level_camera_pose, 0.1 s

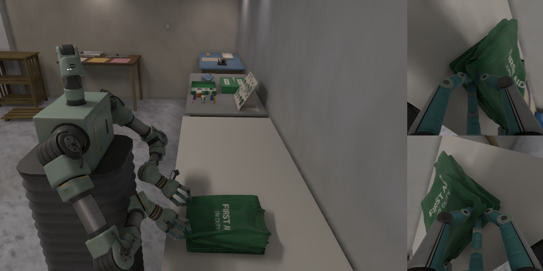R -45 896 904, 77 64 1, -64 77 -1, 5, tips 0 -10 147, 6 9 145, -6 9 145. L -49 895 1106, 77 64 1, 64 -77 1, 5, tips 0 10 146, 7 -8 146, -4 -10 145. Base. Camera 983, 1 44 90, 100 -2 0
R489724476577564501436577499005t500500500i500500500m500500500 L488724526577564501564423501005t500500500i500500500m500500500 B500500500

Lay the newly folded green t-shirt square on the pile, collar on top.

R488724476577564501436577499000t500516491i495491496m505492496 L487724527577564501564423501000t500484491i494508496m504509496
